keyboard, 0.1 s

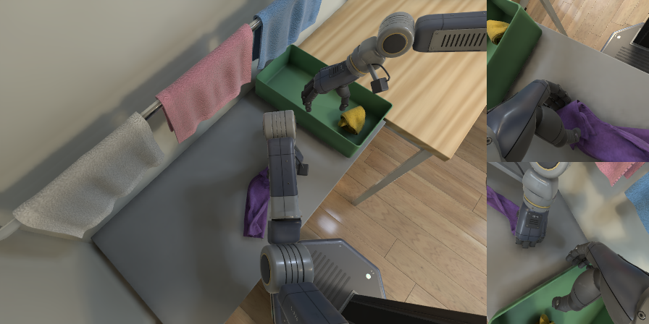R 212 616 430, 13 99 -9, -98 14 13, 73, tips 15 2 124, 21 91 125, 4 91 125, -13 91 122, -27 90 109. L 87 745 283, -39 89 -25, -82 -45 -36, 52, tips 15 -14 124, 21 -81 125, 4 -81 125, -13 -81 122, -27 -83 109. Camera 775, -2 92 40, 100 3 0

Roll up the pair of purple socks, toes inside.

L> x8 thumb 0 -1 0 index 0 2 0 middle 0 3 0 ring 0 1 0 little 0 1 0
